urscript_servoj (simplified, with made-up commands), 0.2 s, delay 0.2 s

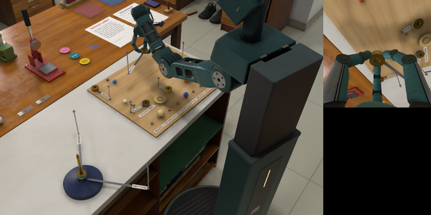R joints -3 58 72 -28 -98 -146, 663 -24 170, 0 -1 -100, -73 69 -1, 30, tips 0 -23 152, 20 11 152, -21 12 152. Torso joints 555. Base. Camera -575 757 1167, 59 -42 -69, -57 -82 2
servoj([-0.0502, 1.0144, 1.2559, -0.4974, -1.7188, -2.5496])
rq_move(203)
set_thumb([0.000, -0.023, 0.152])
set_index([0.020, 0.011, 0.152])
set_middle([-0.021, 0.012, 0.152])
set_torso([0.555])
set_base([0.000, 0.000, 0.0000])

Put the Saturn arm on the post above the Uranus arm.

servoj([-0.2165, 1.0423, 1.2934, -0.4792, -1.7667, -2.6016])
rq_move(228)
set_thumb([0.000, -0.008, 0.145])
set_index([0.000, -0.001, 0.141])
set_middle([-0.003, 0.001, 0.143])
set_base([0.000, 0.000, -0.0002])
